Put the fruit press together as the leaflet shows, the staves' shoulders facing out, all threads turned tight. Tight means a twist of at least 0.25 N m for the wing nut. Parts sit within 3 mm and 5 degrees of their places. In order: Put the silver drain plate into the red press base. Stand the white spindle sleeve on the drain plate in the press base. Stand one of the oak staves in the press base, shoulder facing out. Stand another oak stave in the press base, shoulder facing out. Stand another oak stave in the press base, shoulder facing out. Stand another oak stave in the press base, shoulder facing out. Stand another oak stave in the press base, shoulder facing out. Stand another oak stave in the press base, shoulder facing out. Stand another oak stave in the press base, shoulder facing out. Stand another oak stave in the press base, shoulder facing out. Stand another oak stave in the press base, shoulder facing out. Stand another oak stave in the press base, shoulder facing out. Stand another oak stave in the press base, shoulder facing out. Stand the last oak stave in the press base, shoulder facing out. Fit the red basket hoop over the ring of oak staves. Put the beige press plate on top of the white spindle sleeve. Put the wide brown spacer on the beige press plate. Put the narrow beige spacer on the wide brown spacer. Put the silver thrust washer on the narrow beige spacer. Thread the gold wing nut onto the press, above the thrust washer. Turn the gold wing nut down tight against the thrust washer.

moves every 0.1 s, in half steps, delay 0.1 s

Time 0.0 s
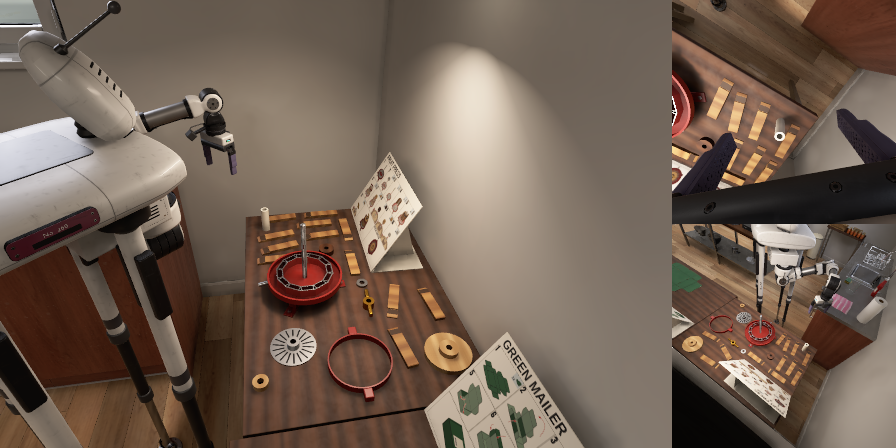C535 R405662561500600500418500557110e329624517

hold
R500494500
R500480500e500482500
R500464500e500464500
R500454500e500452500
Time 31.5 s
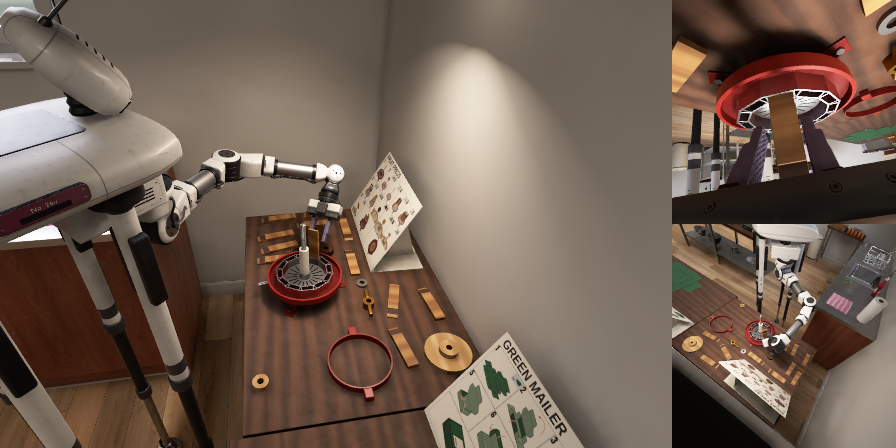C535 R488707523476571434594500466036e415651545

R519474552519492503500
R529486576538484505503
R545500609564476508500
R556516634581470506500
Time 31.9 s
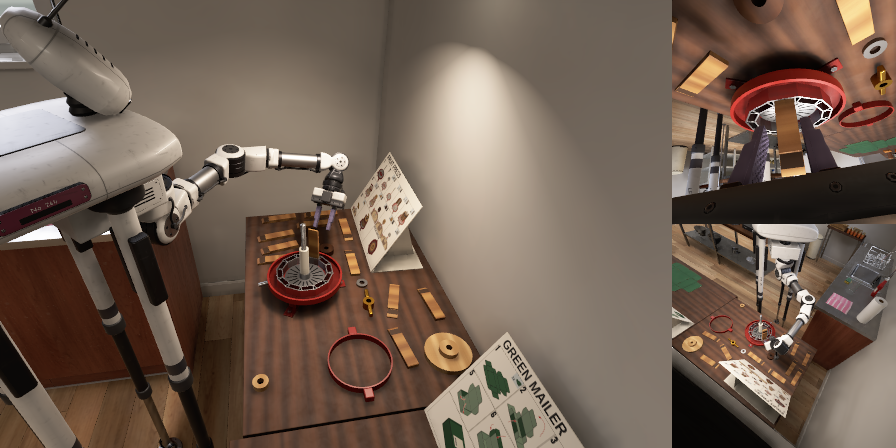C535 R492703535478579442596506472036e420645543

R566526646591468500500
R567542647592470494500
R568556642594472488500
R557568621586478486500
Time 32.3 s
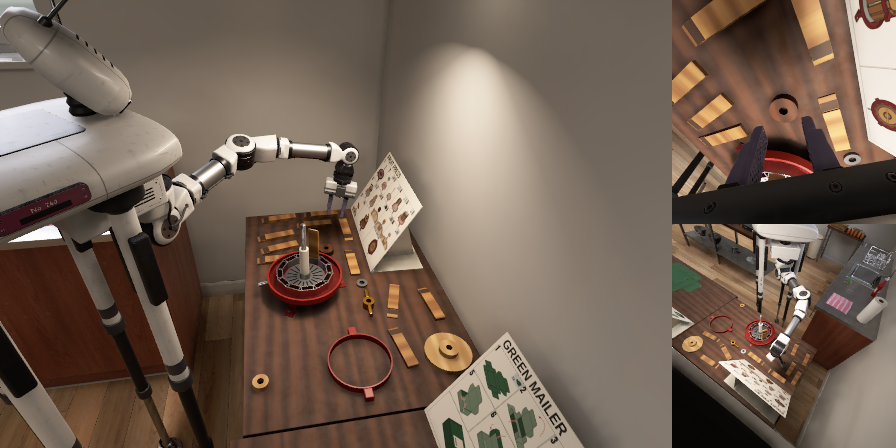C535 R504707563484598492599516501039e430636538

R543572588573486483500
R527568551551492487500
R511556522525498491500
R503540506
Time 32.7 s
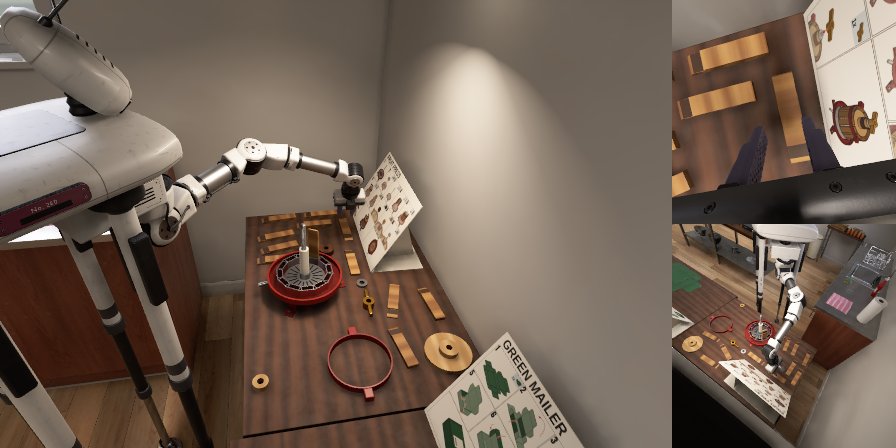C535 R513720582491592539598502518039e437638534

R499520502501500498500
hold
hold
hold
R500500500
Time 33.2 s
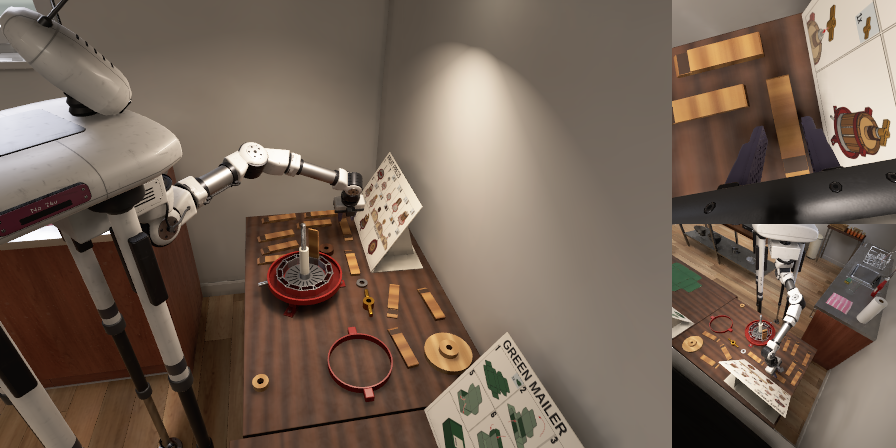C535 R514726583492590542598500518039e437641534

hold
R500504500
R501522498
R501542498
R500550500
R500544500
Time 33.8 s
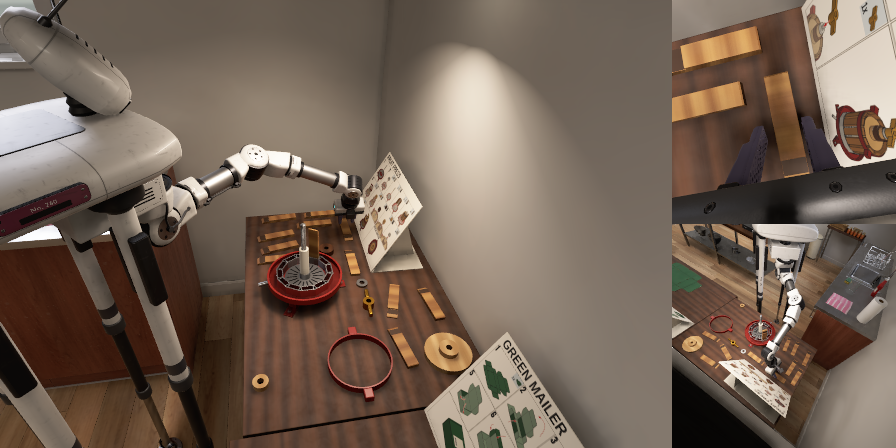C535 R514730583492590542598500518039e438644534

R500528500
R501516498500500500461
R500508500
hold
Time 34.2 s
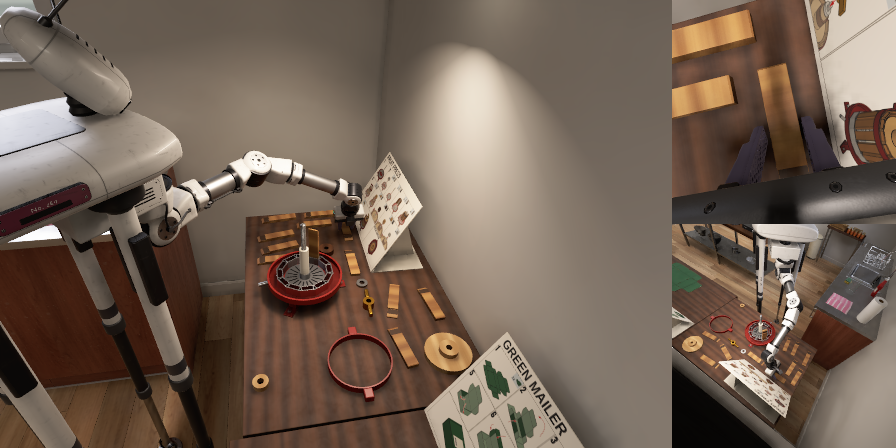C535 R514736583492590542598500518039e439648533

hold
hold
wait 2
R500478500
R498452499
